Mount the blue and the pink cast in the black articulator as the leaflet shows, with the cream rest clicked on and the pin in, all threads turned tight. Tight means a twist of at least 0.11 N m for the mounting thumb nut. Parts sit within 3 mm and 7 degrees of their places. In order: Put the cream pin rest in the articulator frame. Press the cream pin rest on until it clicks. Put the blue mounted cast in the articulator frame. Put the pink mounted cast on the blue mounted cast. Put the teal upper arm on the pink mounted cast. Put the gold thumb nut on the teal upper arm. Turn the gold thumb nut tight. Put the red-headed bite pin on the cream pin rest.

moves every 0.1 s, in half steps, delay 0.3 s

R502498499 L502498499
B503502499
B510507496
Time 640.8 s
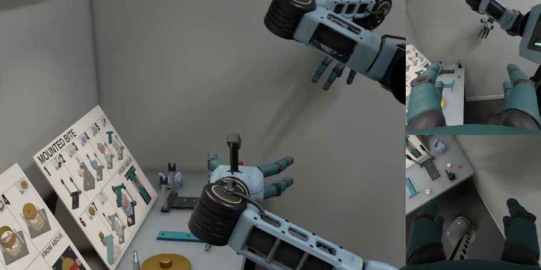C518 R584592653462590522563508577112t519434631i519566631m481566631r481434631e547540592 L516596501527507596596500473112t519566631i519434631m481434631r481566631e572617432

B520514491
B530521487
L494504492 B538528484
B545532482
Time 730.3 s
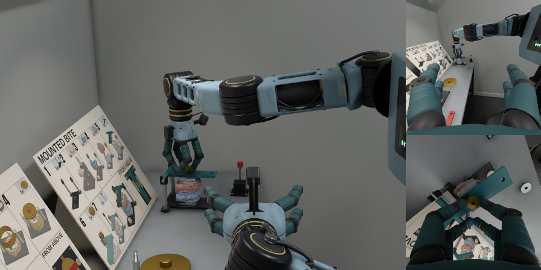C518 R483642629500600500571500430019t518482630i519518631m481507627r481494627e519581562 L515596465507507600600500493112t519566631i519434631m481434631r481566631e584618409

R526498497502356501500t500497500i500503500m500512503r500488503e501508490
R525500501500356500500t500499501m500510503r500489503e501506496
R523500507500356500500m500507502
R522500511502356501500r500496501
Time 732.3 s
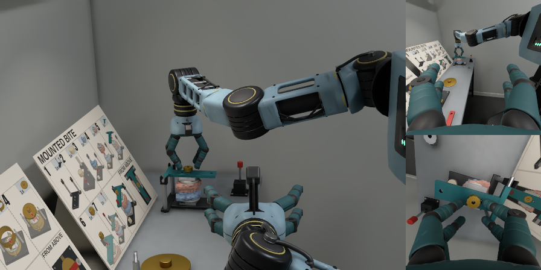C518 R484641637499600500405499468030t518476631i519523631m481523631r481477631e522590571 L515596465507507600600500493112t519566631i519434631m481434631r481566631e584618409

R490500478502356501500
R496502478500364500500
R501502484500404500500
R503500490500450500500
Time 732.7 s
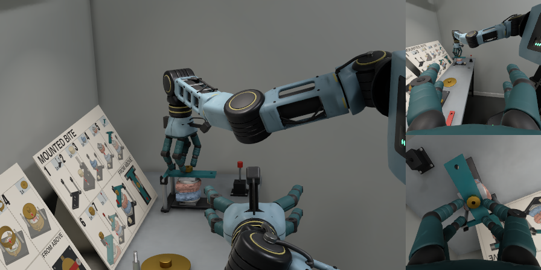C518 R481642634499600500462500407030t518476631i519523631m481523631r481477631e523593570 L515596465507507600600500493112t519566631i519434631m481434631r481566631e584618409

hold
hold
hold
hold
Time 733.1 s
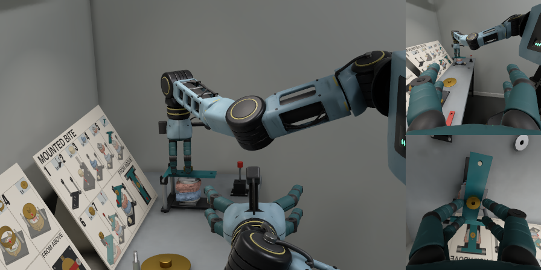C518 R481642633500600500504500400030t518476631i519523631m481523631r481477631e524595569 L515596465507507600600500493112t519566631i519434631m481434631r481566631e584617409

Rt500506499i500496500m500496500r500504500
Rt500506499
Rt500505500m500496500r500504500
Rt500503500i500496500m500496500r500504500
Rt501500500i500499500m500499500r500501500
Rt500504498i500493498m500493498r500507498
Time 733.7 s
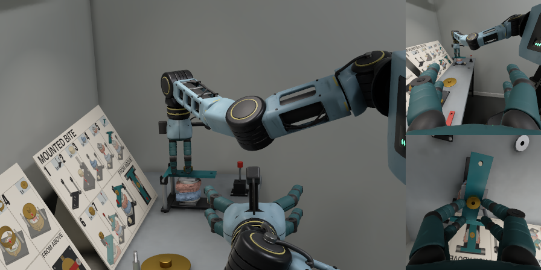C518 R481642633500600500504500400023t518481631i519520631m481520631r481480631e524595569 L515596465507507600600500493112t519566631i519434631m481434631r481566631e584617409

Rt500509497i500486495m500486495r500514495
Rt500512495i500482493m500483493r500517493
R502500499
R502502499t500513496i500481493m500492497r500508497
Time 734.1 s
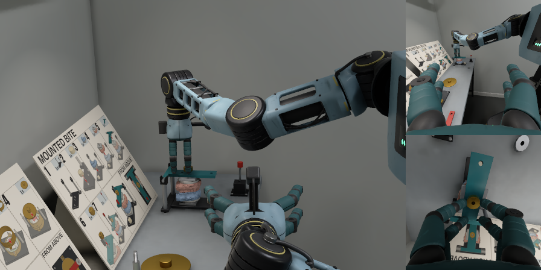C518 R481642633500600500503500400020t519482630i519518630m481513629r481487629e524595569 L515596465507507600600500493112t519566631i519434631m481434631r481566631e584618409

R503504503500524500500e498492501
R505504510500570500500
R507502517500612500500
R511502520500634500500
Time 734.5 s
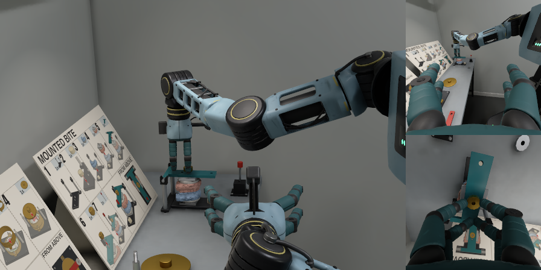C518 R481642633500600500500500400018t519483630i519517630m481506627r481494627e524595570 L515596465507507600600500493112t519566631i519434631m481434631r481566631e584617409

R515502519500642500500e494480506
R518502516500644500500
R522502511500646500500t500510496i500482493m500495497r500505497
R525502508500646500500i500483494m500496498r500505498
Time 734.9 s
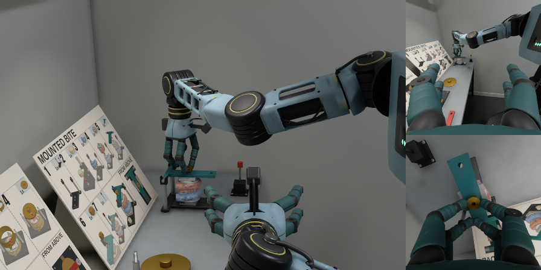C518 R482642636500600500435500424018t518484630i519518631m481506627r481494627e523592571 L515596465507507600600500493112t519566631i519434631m481434631r481566631e584618409

R525504501498646499500t500510497r500504498
R526502497498646499500m500495498r500505498e494488484
R525502493500646500500t500511496i500481492m500494497r500506497e492488477
R522502488500646500500e494490473
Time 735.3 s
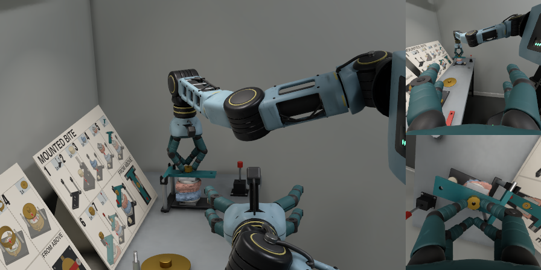C518 R486642637500600500400500499018t518484630i519518631m481506627r481494627e522590570 L515596465507507600600500493112t519566631i519434631m481434631r481566631e584618409

R519502485500646500500i500482493r500505497e494490473
R516502482498646499500e495490474
R513502479499646498500e495490474
R509502478499644498500e495488474
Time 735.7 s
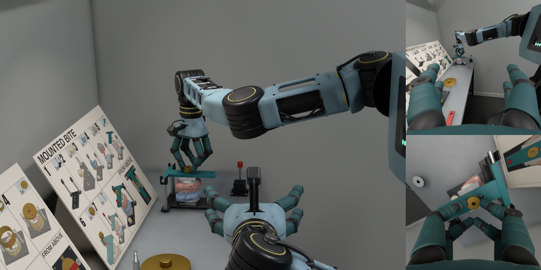C518 R489642636499600500434499575018t518484630i519517630m481506627r481494627e521588566 L515596465507507600600500493112t519566631i519434631m481434631r481566631e584617409

R503502478499644498500i500481492m500494497r500507497e495484475
R498502479498646499500
R494502479498646499500t500512496
R489502480498646499500
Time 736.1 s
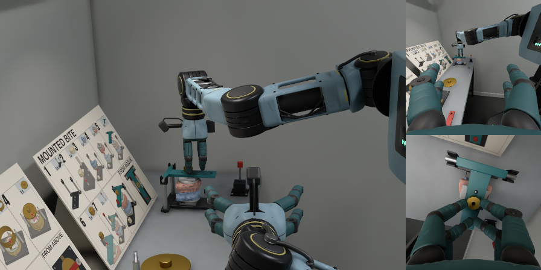C518 R491643632499600500513501599018t518484630i519517630m481506627r481494627e520586562 L515596465507507600600500493112t519566631i519434631m481434631r481566631e584618409

R486502485499646498500
R483502488499646498500
R481502494498646499500
R480502498498646499500e500488508
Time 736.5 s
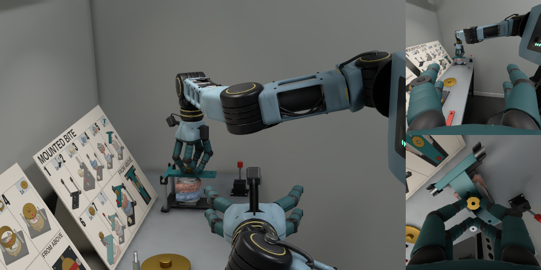C518 R488643629499600500583501555018t518483630i519517630m481506627r481494627e520584559 L515596465507507600600500493112t519566631i519434631m481434631r481566631e584618409

R480502502498646499500e497484518
R481502507498646499500
R487502509498620499500
R494502506500574500500
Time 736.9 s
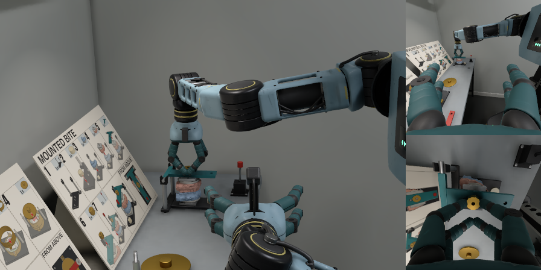C518 R485643628499600500596501473018t518483631i519517630m481506627r481494627e519582560 L515596465507507600600500493112t519566631i519434631m481434631r481566631e584618409

hold
hold
hold
R502502499
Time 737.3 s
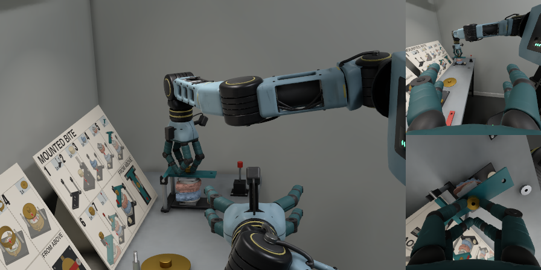C518 R483643629500600500570500428018t518483631i519517630m481506627r481494627e519581562 L515596465507507600600500493112t519566631i519434631m481434631r481566631e584618409

Rt500509497i500486495m500495498r500505498
R502496499t500503499i500495498m500498499r500502499
R502492499498494499500t500499500i500501500m500501500r500499500
R508492494498454499500t500497500i500503500m500503500r500497500
R516492490500408500500t500495500i500505500m500505500r500495500
R522494490501374502500t500494500i500506500m500511502r500489502e499502481
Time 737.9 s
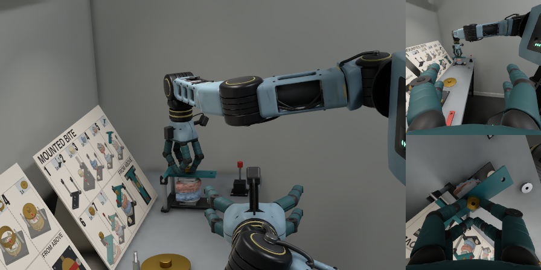C518 R483642629500600500569500428019t518482631i519518630m481507627r481494627e519581562 L515596465507507600600500493112t519566631i519434631m481434631r481566631e584618409

R525496493501360502500t500497500m500512503r500488503
R526498497502356501500i500501500m500510503r500490503
R527500502502356501500m500507502r500493502
R523500507500356500500
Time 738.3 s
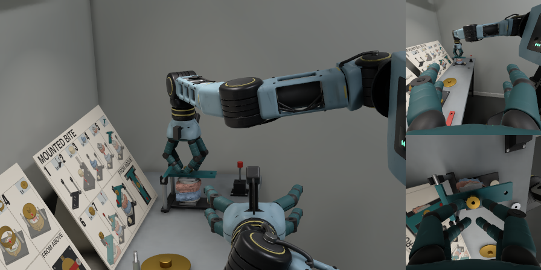C518 R485642628499600500599501483032t518476631i519524630m481516629r481484629e519581560 L515596465507507600600500493112t519566631i519434631m481434631r481566631e584618409

R522498511500356500500i500499501r500497501e502510507
R518498516502356501500i500500501e501506511
R516498517502356501500t501500500
R511500520502356501500
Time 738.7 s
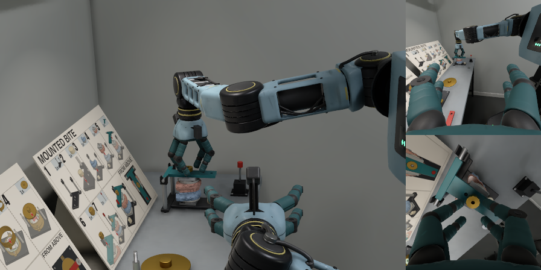C518 R488642629499600500584501555031t518476631i519524630m481522630r481478631e519583559 L515596465507507600600500493112t519566631i519434631m481434631r481566631e584618409

R506498521500356500500
R501498523500356500500
R497498522502356501500
R492498520501356502500e505508526
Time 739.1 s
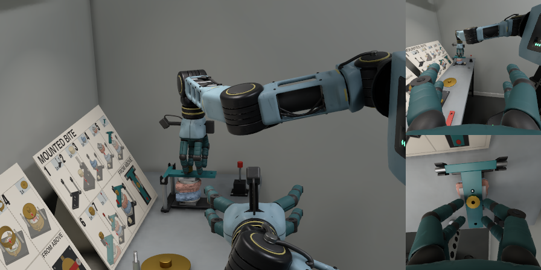C518 R491642633499600500503500600031t519476631i519524631m481523631r481477631e520585562 L515596465507507600600500493112t519566631i519434631m481434631r481566631e584618409

R489498515501356502500e505508526
R484498512502356501500e505508525
R481498507502356501500e506510523
R480498504502356501500e504508520
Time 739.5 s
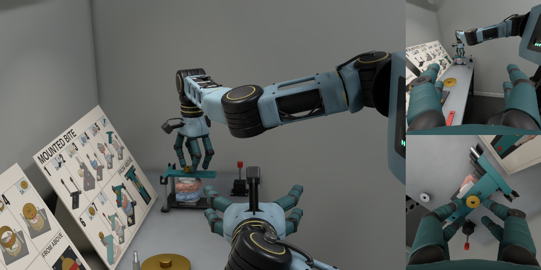C518 R489642636500600500434500575031t519476631i519524631m481523631r481477631e521587566 L515596465507507600600500493112t519566631i519434631m481434631r481566631e584618409

R480498498500356500500e504504516
R481498494499356502500
R483498488501356502500
R486498485501356502500
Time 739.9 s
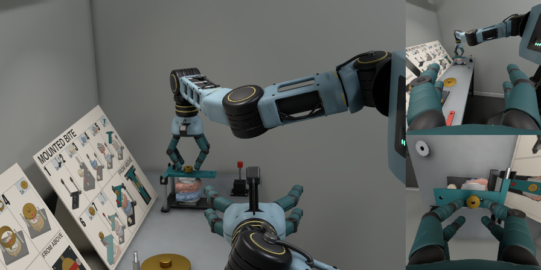C518 R486642637500600500400500499031t519476631i519524631m481523631r481477631e522589569 L515596465507507600600500493112t519566631i519434631m481434631r481566631e584618409

R487498481502356501500
R490500478502356501500e504518493
R496504478500364500500e503516489
R501502484500404500500
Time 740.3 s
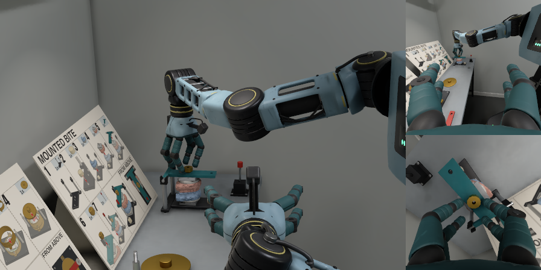C518 R482642636499600500443500418031t519476631i519524631m481523631r481477631e523591571 L515596465507507600600500493112t519566631i519434631m481434631r481566631e584618409

R503500490500450500500
hold
hold
hold
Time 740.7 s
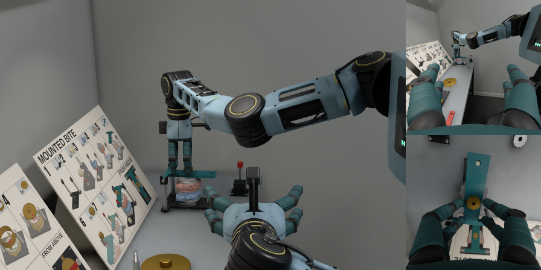C518 R481642633500600500502500400031t519476631i519524631m481523631r481477631e523594569 L515596465507507600600500493112t519566631i519434631m481434631r481566631e584618409

hold
Rt500504501i500494500m500496501r500505500
R501498498
Rt500505500i500494500m500496500r500505500
Rt500502499i500497499r500503499
Rt500506498i500491497m500492497r500508497
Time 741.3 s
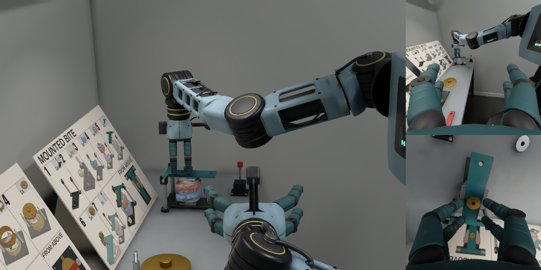C518 R481642633500600500504500400027t519478631i519521631m481521631r481479631e523594569 L515596465507507600600500493112t519566631i519434631m481434631r481566631e584618409

Rt500510497i500484494m500485495r500515495
Rt500513496i500480492m500482493r500518493
Rr500513495
R502498499t500513495i500479491m500491496r500508496
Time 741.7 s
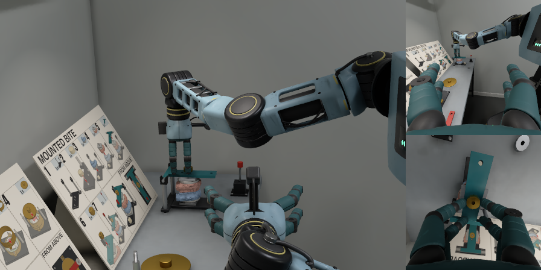C518 R481642633500600500504500400020t519482631i519518631m481515630r481485630e523594569 L515596465507507600600500493112t519566631i519434631m481434631r481566631e584618409

R502502499t500512496i500481492m500493497r500506497
R503502503500526500500t500511496i500482493m500495498r500505498
R505502510500572500500t500510497i500483494r500504499
R507502517500616500500i500484494m500496499
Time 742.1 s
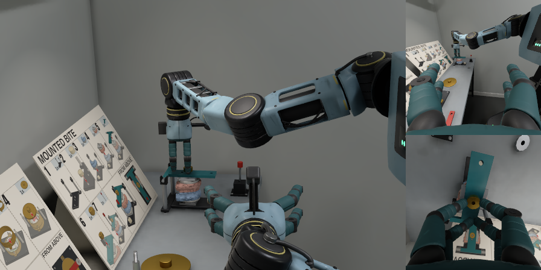C518 R481643633500600500504500400018t519483631i519517631m481506627r481494627e523594569 L515596465507507600600500493112t519566631i519434631m481434631r481566631e584618409

R513502521500640500500t500509497m500497499r500503499
R518502518500648500500i500485495r500502499e496482507
R521502515500650500500t500508497i500487495m500498499r500501499e496484501
R524502511499650502500t500507498i500487496m500499500e493482496
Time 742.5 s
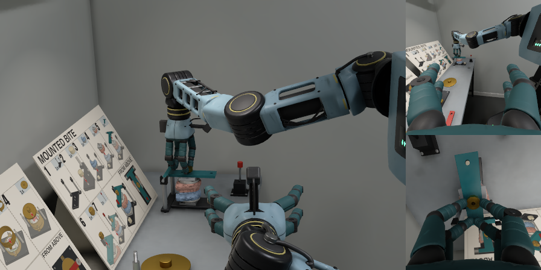C518 R482643635500600500451500413018t519483631i519517631m481507628r481494628e523592571 L515596465507507600600500493112t519566631i519434631m481434631r481566631e584618409

R525502506500650500500i500488496r500501500
R527502500498650499500t500508497i500486495m500498499r500502499
R526502495498650499500
R524502490498650499500t500508498i500487496m500499499
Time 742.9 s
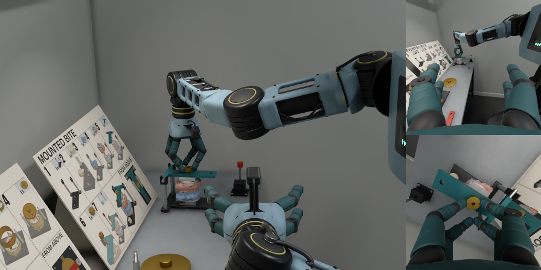C518 R485643637499600500402499483018t519483631i519517631m481507628r481493628e522589570 L515596465507507600600500493112t519566631i519434631m481434631r481566631e584618409

R521502485498650499500t500508498i500486495m500498499
R518502481499650498500t500510497i500483494m500495498r500505498e494488471
R515502477499652498500i500484494m500496498r500504498e495488469
R510502480501624498500t500509497i500485495m500497499r500503499e495490474
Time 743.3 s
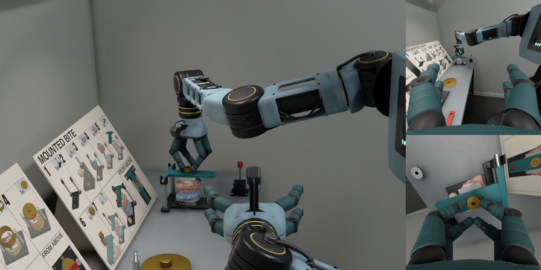C518 R489643636499600499424500565018t519483631i519517631m481507628r481493627e521588567 L515596465507507600600500493112t519566631i519434631m481434631r481566631e584618409

R506502487501578498500i500486495m500498499r500502499e496490484
Rt500508498i500487496m500499500r500501500e498494493
Ri500488496
Rm500499500r500501500
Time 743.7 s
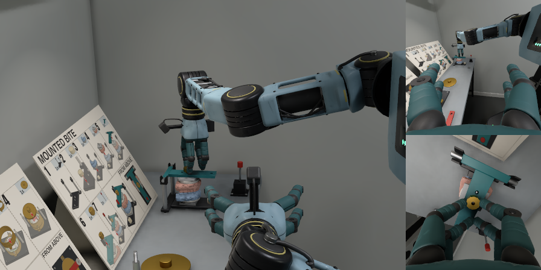C518 R490643633499600500488500599018t519483631i519517631m481507628r481493627e520586563 L515596465507507600600500493112t519566631i519434631m481434631r481566631e584617409

Rt500507498i500489496m500500499r500499500
R502502499500504500500t500509496i500485494m500496498r500503498
R504502495500524500500t500521490i500468483m500480488r500520488
R503502490500546500500t500533480i500454465m500466472r500535472
R502502488498562499500t500537475i500450455m500463464r500538464
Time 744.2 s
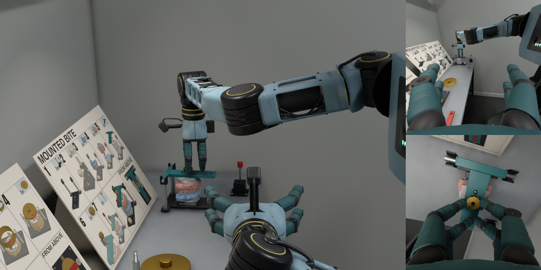C518 R490643633499600500492500600018t519483631i519517631m481507628r481493628e520586563 L515596465507507600600500493112t519566631i519434631m481434631r481566631e584618409

R500500487498568499500t500536476i500450455m500463464
R499500489498570499500
R499500489500566500500
R500500494500546500500
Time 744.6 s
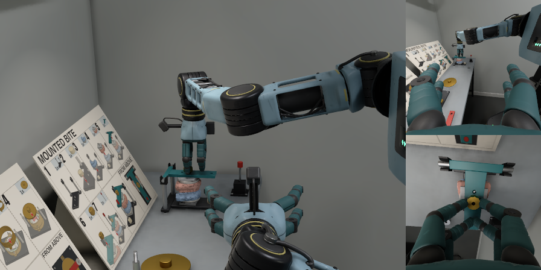C518 R490643632499600500519500598016t519485629i519517631m481505627r481496627e520585561 L515596465507507600600500493112t519566631i519434631m481434631r481566631e584618409

R501500496500524500500
hold
hold
hold
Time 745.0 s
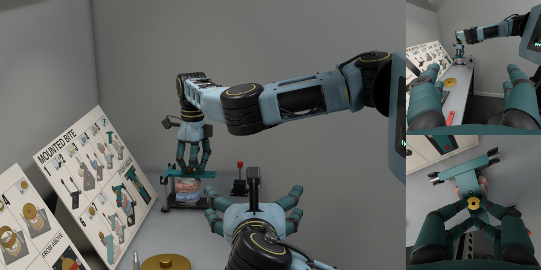C518 R490643630499600500549500587016t519485629i519516631m481505627r481496627e520585560 L515596465507507600600500493112t519566631i519434631m481434631r481566631e584618409

R501500496498518499500
R498502493498538499500
R496502493498552499500
R496502493499556502500
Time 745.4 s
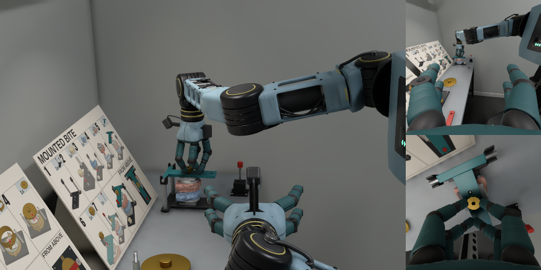C518 R490643630499600500552500585016t519485629i519516631m481505627r481496627e520585560 L515596465507507600600500493112t519566631i519434631m481434631r481566631e584618409

R496502493499556502500
R495504494500554500500
R497504497498538499500
hold
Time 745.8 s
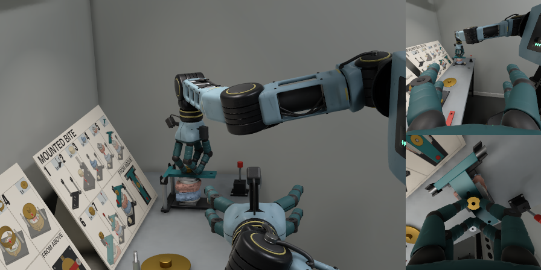C518 R489643629500600500572500569016t519485629i519516631m481505627r481496627e520584559 L515596465507507600600500493112t519566631i519434631m481434631r481566631e584618409

hold
hold
Rt500535478i500450454
hold
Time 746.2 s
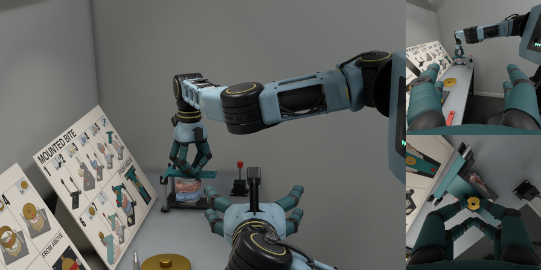C518 R488643628500600500587500550016t519485629i519516631m481505627r481496627e520584559 L515596465507507600600500493112t519566631i519434631m481434631r481566631e584618409

R501504498500512500500
R497504497500534500500e498490501
R495504496498552499500
R493504496498562501500
R494504498498552501500
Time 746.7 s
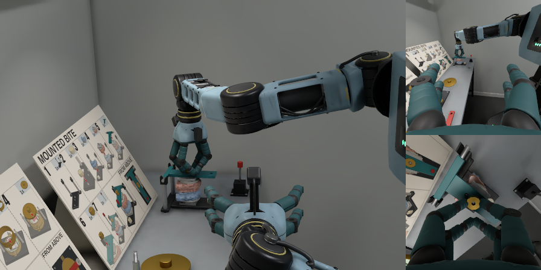C518 R488643628500600500589500546016t519485630i519516631m481505627r481496627e520584559 L515596465507507600600500493112t519566631i519434631m481434631r481566631e584618409

R496504499500534500500
hold
hold
R502504499498502501500
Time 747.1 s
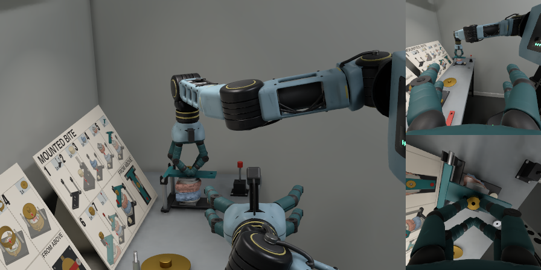C518 R486643628499600500599501515016t519484630i519516631m481505627r481496627e519582559 L515596465507507600600500493112t519566631i519434631m481434631r481566631e584618409

hold
R502504499498504501500
R498504499498520499500
R496504499498536499500
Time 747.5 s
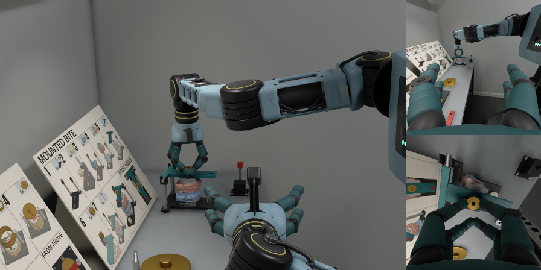C518 R486643628500600500599500513016t519484630i519516631m481505627r481496627e519582559 L515596465507507600600500493112t519566631i519434631m481434631r481566631e584618409

R496504499500534500500
hold
hold
hold
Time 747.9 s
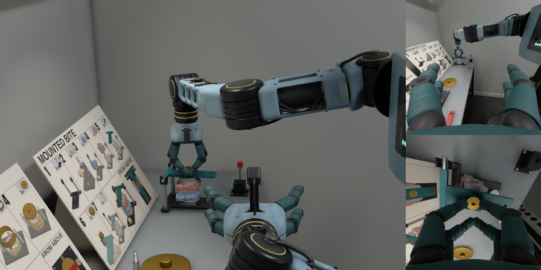C518 R486643628500600500600500500016t519484630i519516631m481505627r481496627e519582559 L515596465507507600600500493112t519566631i519434631m481434631r481566631e584618409

hold
R502500501500500500500
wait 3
R502498501500500500500
hold
Rm500464464r500536464
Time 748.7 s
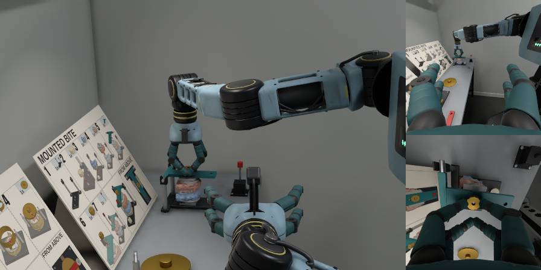C518 R486643628500600501600500496016t519485630i519516631m481505627r481496626e519582559 L515596465507507600600500493112t519566631i519434631m481434631r481566631e584618409

Rm500465464r500535464
R502498499500500500500i500450453r500534465
Rm500466465
Rm500467465r500533465
Rm500468465r500532465
Rt500529483i500455465m500473474r500526474
Rt500512495i500479491m500492493r500508493
Rt500499500i500501500m500507502r500493502
Rt500497500i500503500m500510502r500491502
Rt500496500i500504500m500511502r500489502
Rt500494501i500505500m500514504r500486504
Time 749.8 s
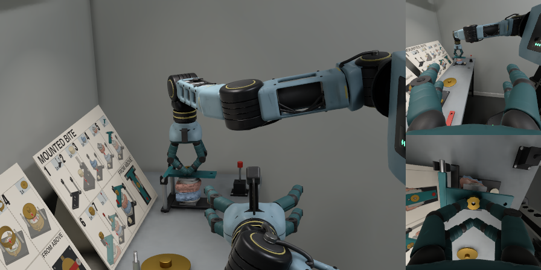C518 R486643628501600501600499496017t518484630i519517631m481506624r481495624e519582559 L515596465507507600600500493112t519566631i519434631m481434631r481566631e584618409

Rm500512504r500488504
Rt500498501i500502500r500491504
Rm500505502
R502496499499502502500
